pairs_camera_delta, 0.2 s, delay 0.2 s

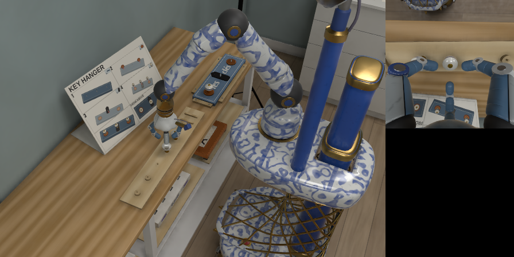R -100 47 1631, -1 70 71, -83 39 -40, 50, tips 0 -33 134, 28 17 134, -28 17 134. Base. Camera 1265, 1 -70 -71

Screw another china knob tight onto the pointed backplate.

position x=-1 y=+22 z=+22 grip=+1 thumb thumb_x=+0 thumb_y=+0 thumb_z=-1 index index_x=+0 index_y=-1 index_z=-1 middle middle_x=+1 middle_y=+0 middle_z=+0
